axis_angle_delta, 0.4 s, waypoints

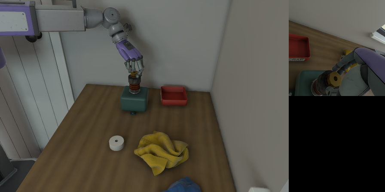R 576 435 935, -1 2 -100, 95 -30 -1, 36, tips 16 22 122, 24 73 123, 7 73 123, -9 31 79, -18 32 70. Camera 938 -260 1353, -34 75 -57, 91 42 1

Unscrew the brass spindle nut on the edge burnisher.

position: 0.0 0.0 0.1; rotation: -0.02 0.00 -1.00 50.1; gripper: 3.6; thumb: 0.0 0.0 0.0; index: 0.0 0.0 0.0; ring: 0.0 0.0 -0.1; little: 0.0 0.0 0.1
